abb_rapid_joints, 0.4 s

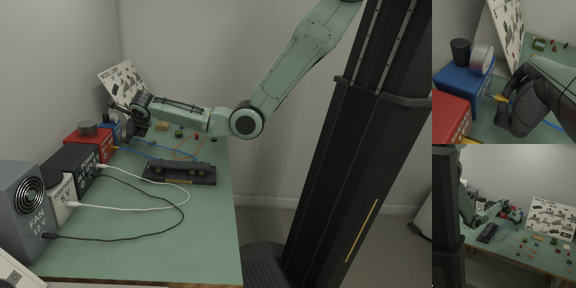R joints 30 20 75 -34 -69 90, 588 -407 791, 36 -11 -93, -30 -95 0, 3, tips 23 39 128, 25 69 131, 8 54 77, -13 51 68. Torso joints 660. Base. Camera 524 531 1263, -28 -85 -46, -96 27 9
MoveAbsJ [30.0,19.7,75.1,-34.1,-69.2,90.1], vmax, fine, tool0;
g_MoveTo 3.3;
Set_thumb [23.0,38.8,128.5];
Set_index [24.7,68.8,130.7];
Set_middle [8.4,53.8,77.1];
Set_ring [-13.3,51.2,68.0];
Set_torso [660.5];
Set_base [0.0,0.0,0.0];

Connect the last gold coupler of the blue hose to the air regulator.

MoveAbsJ [29.7,20.9,73.5,-34.3,-68.9,90.7], vmax, fine, tool0;
g_MoveTo 0.0;
Set_thumb [24.0,49.5,124.4];
Set_index [26.0,58.7,126.2];
Set_middle [8.4,53.8,76.1];
Set_ring [-13.2,50.4,68.5];
Set_base [0.1,0.0,0.0];
